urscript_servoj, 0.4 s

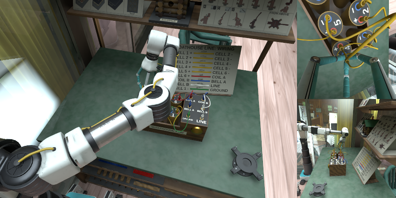R joints 93 51 -100 55 -72 94 57, 591 -373 190, -19 21 -96, -56 78 28, 7, tips 0 -10 198, 8 4 200, -10 5 200. Torso joints 455. Base. Camera -84 -555 992, 60 14 -78, 19 -98 -3
servoj([1.6188, 0.8879, -1.7423, 0.9544, -1.2556, 1.6484, 1.0028])
rq_move(244)
set_thumb([0.000, -0.010, 0.198])
set_index([0.008, 0.004, 0.200])
set_middle([-0.010, 0.005, 0.200])
set_torso([0.455])
set_base([0.000, 0.000, 0.0000])

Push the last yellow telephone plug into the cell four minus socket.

servoj([1.6072, 0.8855, -1.7432, 0.9494, -1.2563, 1.6385, 0.9985])
rq_move(255)
set_thumb([0.000, -0.003, 0.197])
set_index([-0.004, -0.002, 0.195])
set_middle([0.003, -0.002, 0.195])
